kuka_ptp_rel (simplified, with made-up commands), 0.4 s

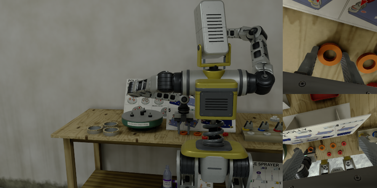R joints 137 5 -125 64 -37 90 -136, 478 -42 382, 1 0 -100, 0 -100 0, 110. L joints 71 46 -101 127 64 -80 85, 300 143 16, 0 0 -100, -1 -100 0, 45. Torso joints 447. Base. Camera -1278 116 594, 96 17 -21, 17 -99 -3

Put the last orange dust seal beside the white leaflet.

L: PTP_REL {A1 -0.29, A2 -0.19, A3 -0.08, A4 -0.19, A5 -0.32, A6 0.10, A7 0.08}
L: GRIP(41.0)
